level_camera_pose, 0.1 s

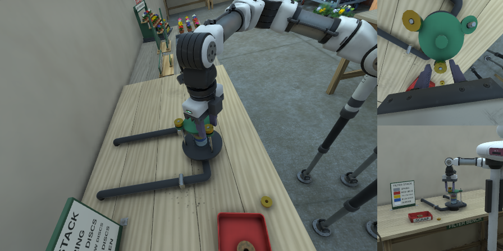R -11 358 340, 0 100 0, 64 0 77, 44. Base. Camera 534, -13 70 70, 98 19 0
R497590335500600500564500577044 B500500500

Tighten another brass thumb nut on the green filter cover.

R497590335500600500564500576044
